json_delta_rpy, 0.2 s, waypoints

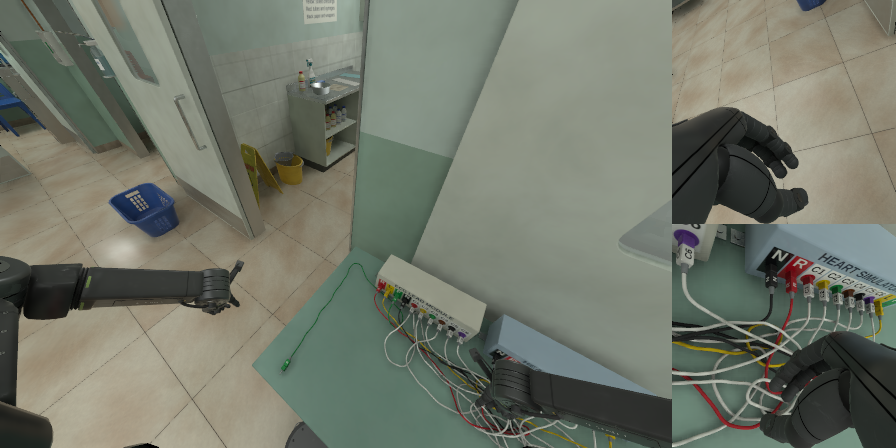R 214 -372 93, -19 32 -93, 18 -92 -35, 19, tips 12 23 104, 20 55 106, 5 55 105, -8 34 55, -18 33 50. L 432 310 172, 9 -29 -95, -25 -93 26, 17, tips 13 -24 105, 20 -54 105, 5 -54 105, -8 -33 56, -18 -33 50. Base. Camera 134 0 813, 70 0 -71, 1 -100 0

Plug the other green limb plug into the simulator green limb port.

{"right": {"position": {"x": 11.8, "y": 44.1, "z": -1.0}, "rotation": {"roll": 6.0, "pitch": -0.6, "yaw": 12.0}, "thumb": {"thumb_x": 0.1, "thumb_y": 0.0, "thumb_z": 0.0}, "index": {"index_x": 0.0, "index_y": 0.1, "index_z": 0.0}, "middle": {"middle_x": 0.0, "middle_y": -0.1, "middle_z": 0.0}, "ring": {"ring_x": 0.0, "ring_y": 0.6, "ring_z": -0.6}, "little": {"little_x": 0.2, "little_y": 0.0, "little_z": 0.0}}, "left": {"position": {"x": 0.1, "y": -0.1, "z": 0.0}, "rotation": {"roll": -0.1, "pitch": 0.0, "yaw": 0.0}, "thumb": {"thumb_x": -0.4, "thumb_y": 0.5, "thumb_z": 0.0}, "index": {"index_x": 0.0, "index_y": 0.1, "index_z": 0.0}, "middle": {"middle_x": 0.4, "middle_y": -0.3, "middle_z": -0.1}, "ring": {"ring_x": -0.1, "ring_y": 0.0, "ring_z": 0.0}, "little": {"little_x": 0.1, "little_y": 0.1, "little_z": -0.1}}}
